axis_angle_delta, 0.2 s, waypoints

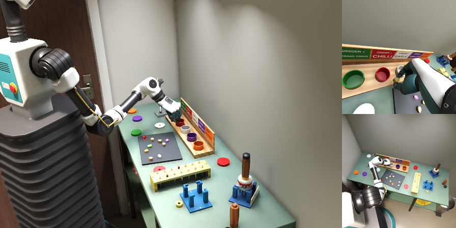R 490 -370 74, 13 3 -99, 26 -96 0, 2, tips 15 36 124, 16 60 125, 6 44 67, -10 41 60, -21 40 54. Base. Camera -712 -1261 873, 71 54 -46, 58 -81 -6

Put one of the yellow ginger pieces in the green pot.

position: 5.0 3.5 0.2; rotation: 0.24 -0.97 0.00 2.2; gripper: 0.0; thumb: 0.0 0.5 -0.1; index: 0.0 -0.5 -0.1; middle: 0.0 0.0 0.0; ring: 0.0 0.0 0.0; little: 0.0 0.0 0.0
base: 0.0 0.0 0.0
